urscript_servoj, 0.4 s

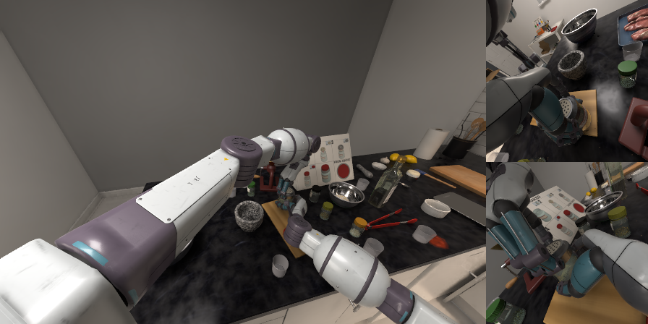R joints 57 27 -73 97 -15 -60 152, 786 57 955, 62 65 -45, 72 -69 0, 64, tips 22 17 153, 29 101 155, 6 103 155. L joints 97 1 -105 32 108 -115 -168, 786 59 1023, 0 0 -100, 95 -33 0, 61, tips 26 -16 153, 31 -97 155, 6 -99 155. Torso joints 551. Base. Camera 135 33 1555, 80 31 -51, 37 -93 0
servoj([0.9939, 0.4744, -1.2781, 1.6985, -0.2650, -1.0528, 2.6528]) # right
rq_move(117) # right
set_thumb([0.022, 0.017, 0.153]) # right
set_index([0.029, 0.101, 0.155]) # right
set_middle([0.006, 0.103, 0.155]) # right
servoj([1.6962, 0.0253, -1.8318, 0.5610, 1.8923, -2.0129, -2.9328]) # left
rq_move(124) # left
set_thumb([0.026, -0.016, 0.153]) # left
set_index([0.031, -0.097, 0.155]) # left
set_middle([0.006, -0.099, 0.155]) # left
set_torso([0.551])
set_base([0.000, 0.000, 0.0000])

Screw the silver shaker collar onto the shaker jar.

servoj([0.9955, 0.4695, -1.2807, 1.6947, -0.2677, -1.0520, 2.6499]) # right
rq_move(148) # right
set_thumb([0.022, 0.055, 0.144]) # right
set_index([0.030, 0.074, 0.149]) # right
set_middle([0.007, 0.086, 0.151]) # right
servoj([1.6959, 0.0256, -1.8300, 0.5616, 1.8912, -2.0127, -2.9325]) # left
rq_move(155) # left
set_thumb([0.024, -0.053, 0.145]) # left
set_index([0.030, -0.075, 0.151]) # left
set_middle([0.007, -0.085, 0.152]) # left
